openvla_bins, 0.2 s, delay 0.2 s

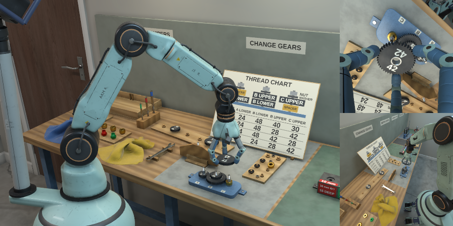R 196 156 1442, 5 91 41, -85 -17 50, 60, tips 0 -39 147, 33 19 146, -33 19 147. Base. Camera 863, -7 -91 -40

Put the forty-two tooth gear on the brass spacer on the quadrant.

129 128 128 128 128 128 82 128 128 128 128 128 128 128 128 128 128 128 128
